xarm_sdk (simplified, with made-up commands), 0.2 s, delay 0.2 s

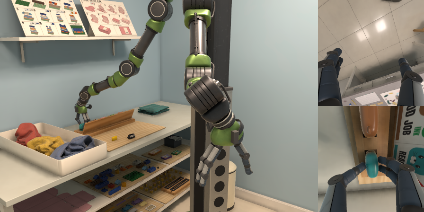R 517 -563 64, -4 4 -100, -57 82 6, 25, tips 0 -19 143, 12 23 146, -12 22 146. L 254 739 271, 0 0 -100, -100 0 0, 126, tips 0 75 145, 12 -74 147, -12 -74 147. Base. Camera 662 1354 632, -33 -92 -23, -94 34 -1
right.set_servo_cartesian([517.4, -563.2, 64.0, 176.8, -0.2, -145.1])
right.set_gripper_position(167)
right.move_thumb(0.0, -19.3, 142.7)
right.move_index(11.5, 22.9, 145.7)
right.move_middle(-11.5, 22.2, 146.0)
left.set_servo_cartesian([254.3, 738.7, 270.7, 179.8, 0.0, -90.0])
left.set_gripper_position(850)
left.move_thumb(0.0, 75.2, 145.4)
left.move_index(11.5, -74.1, 146.5)
left.move_middle(-11.5, -74.1, 146.5)
base.move(0.0, 0.0, 0.0)

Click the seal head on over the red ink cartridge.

right.set_servo_cartesian([509.0, -559.2, 102.7, 177.6, 0.1, -152.4])
right.set_gripper_position(386)
right.move_thumb(0.0, -38.1, 144.8)
right.move_index(11.5, 37.5, 145.8)
right.move_middle(-11.5, 37.8, 146.1)
left.set_servo_cartesian([253.0, 739.9, 270.7, 179.9, -0.1, -90.0])
base.move(0.1, -0.1, 0.0)
